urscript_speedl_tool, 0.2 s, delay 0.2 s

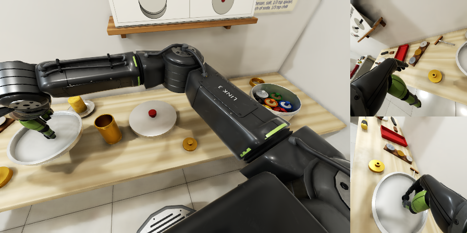R -369 339 232, -4 100 1, -90 -4 43, 6, tips 15 31 124, 16 60 126, 7 44 64, -10 41 56, -22 41 51. L -538 257 64, -2 100 2, 80 3 -60, 96, tips 15 12 123, 21 -106 124, 4 -106 125, -13 -107 122, -28 -104 102. Base. Camera 452, 0 75 66, 100 0 0

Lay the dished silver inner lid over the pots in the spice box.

speedl(in_tool([-0.166, -0.154, -0.046, -0.01, 0.00, 0.10]), a=5) # right
rq_move(255) # right
set_thumb([0.000, 0.000, 0.000]) # right
set_index([0.000, 0.000, 0.000]) # right
set_middle([0.000, 0.000, 0.000]) # right
set_ring([0.000, 0.000, 0.000]) # right
set_little([0.000, 0.000, 0.000]) # right
speedl(in_tool([0.002, 0.000, -0.001, 0.00, 0.00, 0.00]), a=5) # left
rq_move(0) # left
set_thumb([0.000, 0.000, 0.000]) # left
set_index([0.000, 0.000, 0.000]) # left
set_middle([0.000, 0.000, 0.000]) # left
set_ring([0.000, 0.000, 0.000]) # left
set_little([0.000, 0.000, 0.000]) # left
set_base([0.000, 0.000, 0.00])
